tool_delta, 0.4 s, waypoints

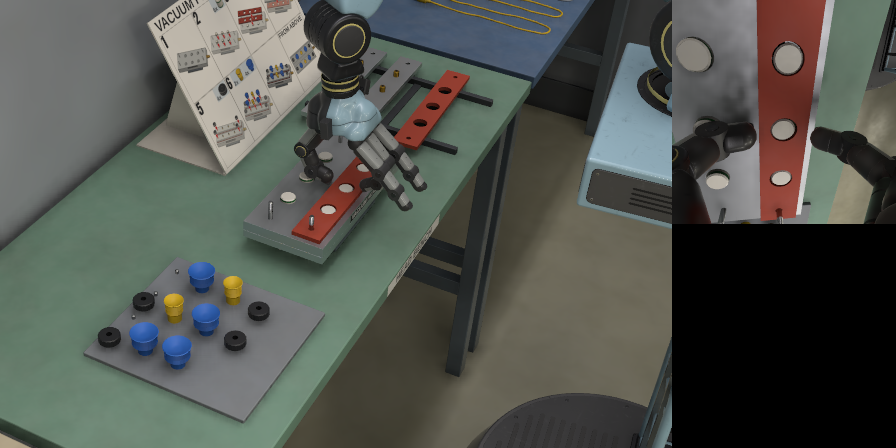R 72 1070 1467, 11 99 -6, 89 -12 -44, 49, tips 0 -38 159, 30 119 162, 0 35 162, -30 119 162. Base. Camera 1144, 3 62 78, 100 -5 0

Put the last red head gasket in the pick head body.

R500506451500500500501t500500500i500506495m500500500r500505496 B500500500
